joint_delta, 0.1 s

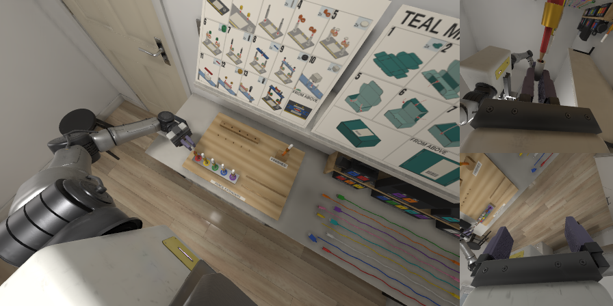R joints 114 73 -72 130 -55 115 -90, 300 -330 596, 0 0 -100, -39 -92 0, 94. L joints -4 60 -23 91 149 -84 66, 320 335 200, -13 -99 0, 99 -13 0, 12. Torso joints 550. Base. Head 37 69. Camera 205 34 813, 29 22 -93, 60 -80 0

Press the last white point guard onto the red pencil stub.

L501495497494496498496489 B500500500
